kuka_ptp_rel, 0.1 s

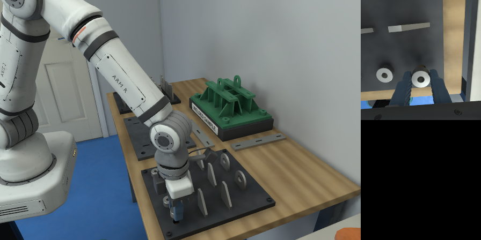R joints 34 30 110 0 40 -42, 473 -279 41, 0 0 -100, 14 -99 0, 27. Torso joints 484. Base. Camera 407 -709 527, 17 86 -48, 98 -22 -3

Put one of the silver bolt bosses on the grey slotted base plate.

PTP_REL {A1 -1.46, A2 -1.61, A3 0.13, A4 0.00, A5 1.48, A6 1.45}
GRIP(0.3)
